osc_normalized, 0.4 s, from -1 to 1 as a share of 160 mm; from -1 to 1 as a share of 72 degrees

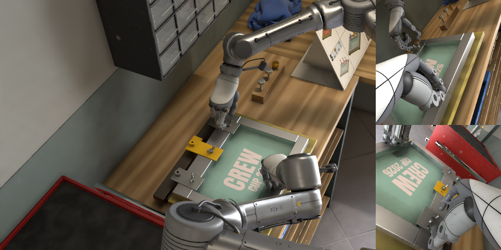R 658 -242 889, 0 0 -100, 7 100 0, 21, tips 15 24 122, 17 77 123, 6 47 80, -11 44 71. L 435 -85 877, 1 -1 -100, -74 67 -1, 0, tips 18 -47 132, 24 -57 133, 6 -56 133, -11 -61 131. Base. Camera 222 631 1926, 38 -57 -73, -88 -45 -11

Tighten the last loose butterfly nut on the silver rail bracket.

[-0.003, 0.005, -0.065, 0.001, 0.003, 0.005, 0.59, 0.000, 0.000, 0.000, 0.000, 0.000, 0.000, 0.000, 0.000, 0.000, 0.000, 0.000, 0.000, 0.000, 0.000, 0.000, 0.000, 0.000, 0.000, 1.00, 0.000, 0.030, 0.016, 0.006, -0.019, 0.013, 0.000, -0.007, 0.006, 0.000, 0.000, 0.000, 0.000, 0.000, 0.000]
